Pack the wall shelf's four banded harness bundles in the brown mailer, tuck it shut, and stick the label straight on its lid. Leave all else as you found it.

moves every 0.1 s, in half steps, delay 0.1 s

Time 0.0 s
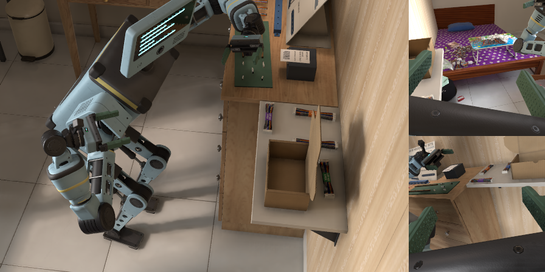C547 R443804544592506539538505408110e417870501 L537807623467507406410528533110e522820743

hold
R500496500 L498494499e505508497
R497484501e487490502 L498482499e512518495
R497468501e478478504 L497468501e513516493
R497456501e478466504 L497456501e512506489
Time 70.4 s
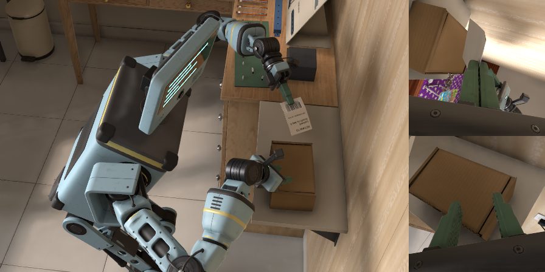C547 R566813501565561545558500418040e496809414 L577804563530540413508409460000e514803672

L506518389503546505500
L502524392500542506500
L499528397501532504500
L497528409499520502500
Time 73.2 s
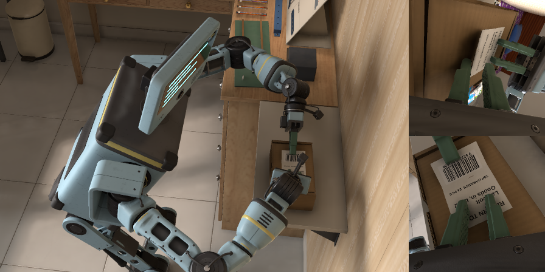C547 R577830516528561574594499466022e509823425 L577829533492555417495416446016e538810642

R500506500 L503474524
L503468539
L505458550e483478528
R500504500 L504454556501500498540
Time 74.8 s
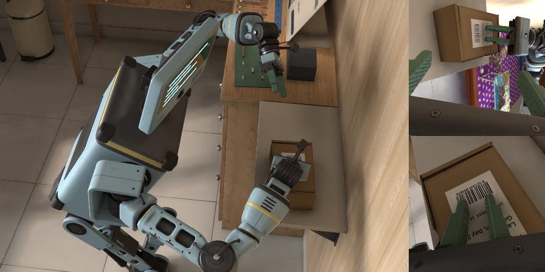C547 R578828528527562574594500466022e515821432 L569802577522554419464427442110e511804674

R503512545 L499500502500500500500
R502522521
R501518504
hold
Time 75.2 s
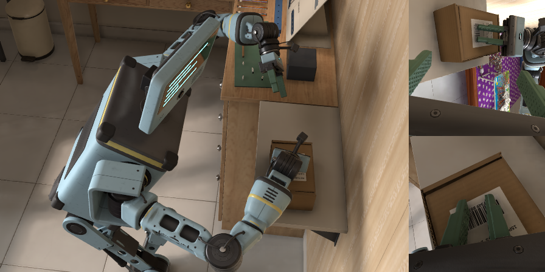C547 R579830536527561574594500466022e518821438 L569802577522554419464427442110e511804674

hold
hold
hold
R497474489499500502540e499478496
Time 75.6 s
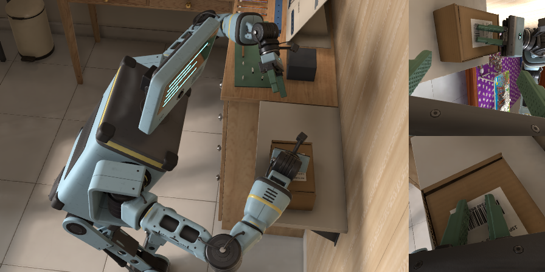C547 R579830536527561574594499466022e518821438 L569802577522554419464427442110e511804674

R492442479499502502540
R478432464501512498540
R459446451501520498540
R448458440503526499540
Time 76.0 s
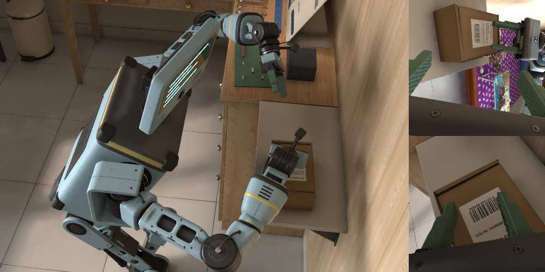C547 R575820530532561572592500460059e516815434 L569802577521554419464427442110e511804674

R442466438503528499540
R440470437503530499529
R441472435503530499500
R439472435503530499500
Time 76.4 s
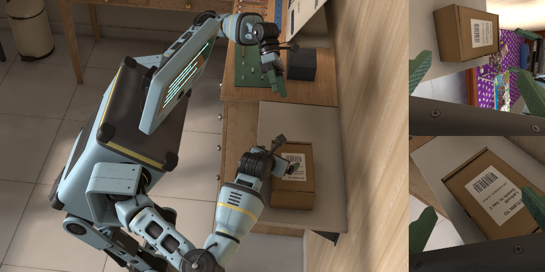C547 R562812517548559565581500441110e504810420 L569802577521554419464427442110e511804674

R441474440503526499500
R465484464501516498500e460486475
R491494489e486490491
R502500501
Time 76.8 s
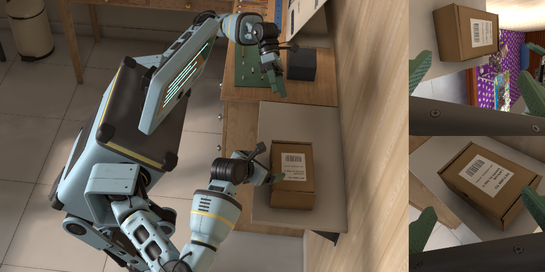C547 R552808506559557558570500429110e490807410 L569802577522554419464427442110e511804674

hold
hold
hold
hold
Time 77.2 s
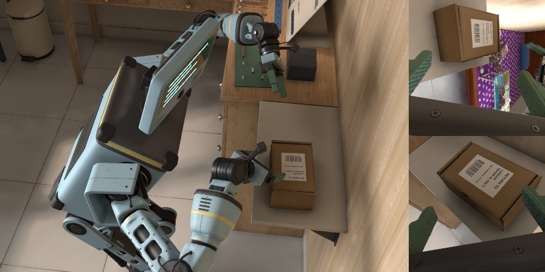C547 R552808506558557558571500429110e490807410 L569802577521554419464427442110e511804674

hold
hold
hold
hold
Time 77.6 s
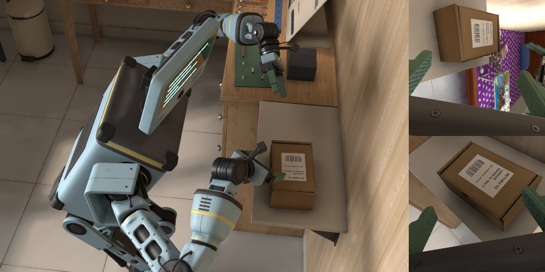C547 R552808506558557558571500429110e490807410 L569802577521554419464427442110e511804674

hold
hold
hold
hold
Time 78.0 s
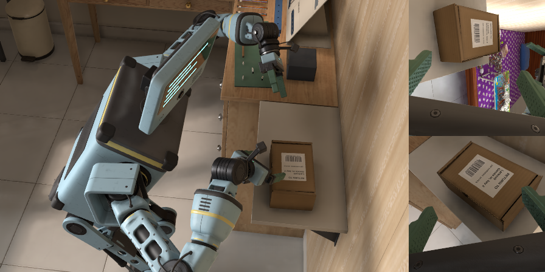C547 R552808506558557558571500429110e490807410 L569802577522554419464427442110e511804674

done
